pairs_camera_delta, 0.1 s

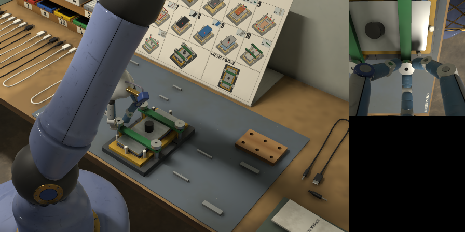R -136 10 1208, 0 76 65, -94 23 -27, 19, tips 0 -18 146, 16 8 146, -15 9 146. Base. Camera 865, 2 -76 -65

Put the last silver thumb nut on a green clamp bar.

position x=+1 y=+0 z=+2 rotation rx=-0.6 ry=+22.7 rz=+19.5 grip=-15 thumb thumb_x=+0 thumb_y=+11 thumb_z=-5 index index_x=-12 index_y=-7 index_z=-6 middle middle_x=+10 middle_y=-9 middle_z=-6 | base forward=+0 left=+0 turn_left=+0.0
